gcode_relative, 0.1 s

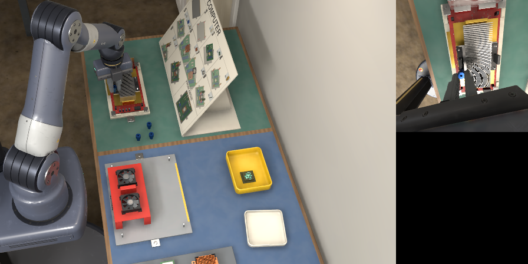R 307 368 877, 0 0 -100, 98 19 0, 13. Base. Camera 236 -845 2269, 17 57 -80, 98 -21 6

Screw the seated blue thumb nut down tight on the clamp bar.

G91 G1 X-1.0 Y0.3 Z0.0 A0.0 B0.1 C-12.8 S10.8
